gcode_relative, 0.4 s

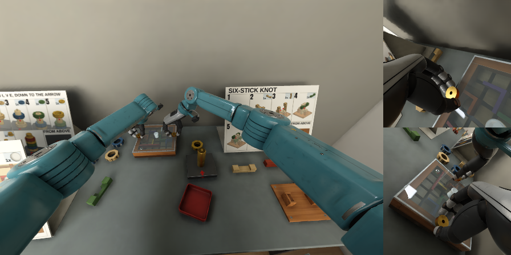R 648 -47 59, 0 0 -100, 26 96 0, 21, tips 15 27 124, 24 62 126, 7 63 125. L 679 120 59, 0 0 -100, -57 -82 0, 20, tips 15 -28 125, 24 -64 125, 7 -63 125. Base. Head -14 41. Camera 178 -21 501, 73 -18 -66, -24 -97 0

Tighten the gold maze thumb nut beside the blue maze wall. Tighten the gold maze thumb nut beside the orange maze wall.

T1 G91 G1 X0.3 Y-0.2 Z-0.4 A-0.3 B0.1 C-12.8 S1.7
T1 M100 (thumb) 2.0 21.6 -6.9
T1 M100 (index) -1.5 -8.3 -2.9
T1 M100 (middle) -0.8 -8.0 -3.7
T2 G91 G1 X0.1 Y0.0 Z-0.1 A0.0 B0.0 C-12.4 S1.8
T2 M100 (thumb) 2.1 -18.2 -6.2
T2 M100 (index) -1.3 8.8 -2.4
T2 M100 (middle) -0.7 7.9 -3.7
